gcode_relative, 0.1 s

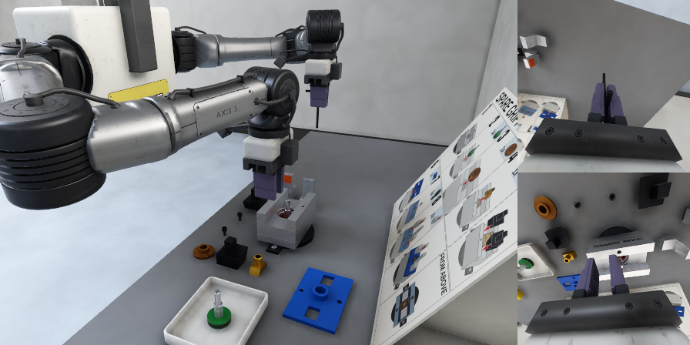R 477 -143 103, -1 0 -100, 4 100 0, 20. L 471 200 186, 0 0 -100, 0 100 0, 5. Base. Camera 701 -684 390, -38 83 -40, 91 41 -2

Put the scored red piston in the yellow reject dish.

T1 G91 G1 X5.3 Y5.2 Z-9.8
T2 G91 G1 X0.0 Y0.0 Z0.0 A0.0 B0.0 C0.0 S0.0
